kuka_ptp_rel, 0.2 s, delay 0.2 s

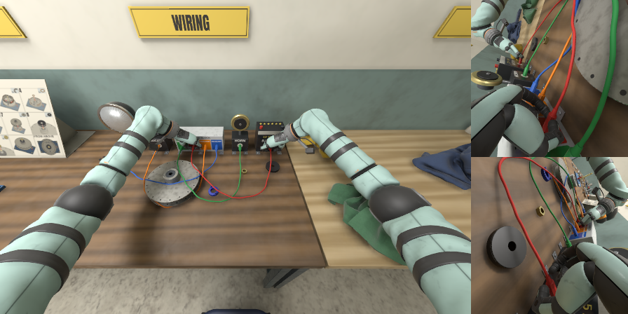R joints 71 37 -33 62 107 -82 -53, 680 -142 31, 38 1 -93, -4 100 0, 11, tips 14 22 90, 14 56 92, 5 36 62. L joints 71 32 -20 52 103 -91 -59, 700 177 28, 37 -1 -93, 3 100 0, 0, tips 17 -32 89, 16 -49 92, 5 -38 53. Torso joints 169. Base. Head 0 31. Camera 200 0 466, 71 0 -70, 0 -100 0

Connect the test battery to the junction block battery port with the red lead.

R: PTP_REL {A1 0.08, A2 -0.22, A3 -0.15, A4 0.00, A5 -0.56, A6 0.46, A7 0.51}
R: GRIP(9.4)
R: SET_thumb({thumb_x -0.6, thumb_y 2.7, thumb_z -0.1})
R: SET_index({index_x -0.3, index_y -2.9, index_z -0.5})
